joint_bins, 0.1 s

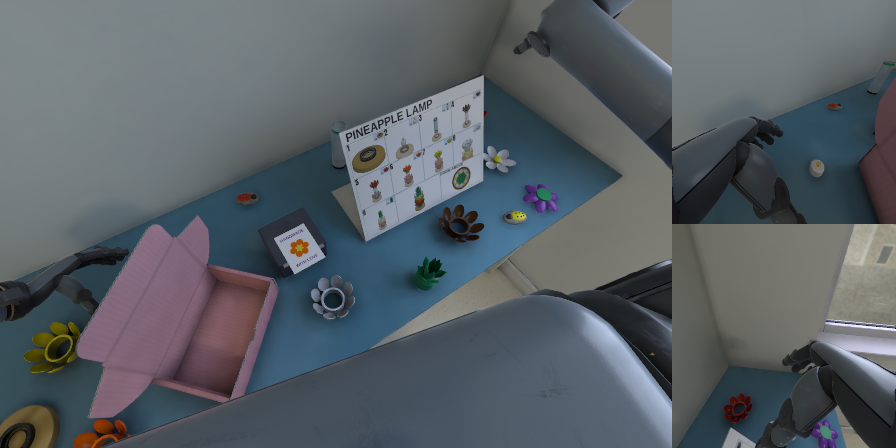R joints 0 74 7 108 33 -84 114, 550 -592 362, 52 0 -85, 0 -100 0, 96, tips 17 -13 122, 29 106 123, 6 107 125, -18 107 121. L joints -3 77 -25 104 107 -31 3, 466 339 83, -15 -58 -80, -99 9 12, 96, tips 17 21 117, 30 -114 119, 6 -115 120, -19 -115 116. Torso joints 713. Base. Head -18 59. Camera 114 -21 691, 48 -16 -86, -32 -95 0

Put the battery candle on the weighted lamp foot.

128 128 128 128 128 128 128 255 128 128 128 128 128 128 128 128 128 128 128 128 131 124 122 128 122 133 136 255 128 128 128 128 128 128 128 128 128 128 128 128 128 128 128 128 128 128
